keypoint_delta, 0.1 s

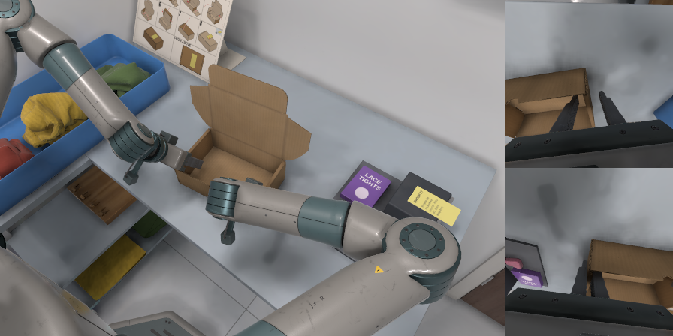R 13 793 483, 30 82 49, -86 1 51, 8. L -194 782 606, 28 84 46, -86 0 51, 50. Base. Camera 828, -2 81 59, 100 3 0

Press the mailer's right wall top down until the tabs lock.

R500500499493499505506499497 L519423520481520467481520467 B500500500
